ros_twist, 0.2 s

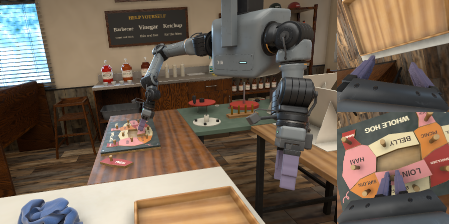R 369 -438 61, 37 -20 -91, -48 -87 0, 14. L 434 468 172, 34 13 -93, -73 -59 -35, 94. Base. Camera 911 740 487, -51 -82 -26, -83 55 -7

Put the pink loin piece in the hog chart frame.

right_twist: {linear: {x: 0.004, y: -0.001, z: -0.007}, angular: {x: 0.00, y: 0.00, z: 0.00}}
right_gripper: {position: 0.000}
left_twist: {linear: {x: 0.000, y: 0.000, z: 0.000}, angular: {x: 0.00, y: 0.00, z: 0.00}}
left_gripper: {position: 0.094}
cmd_vel: {linear: {x: 0.000, y: 0.000}, angular: {z: 0.00}}
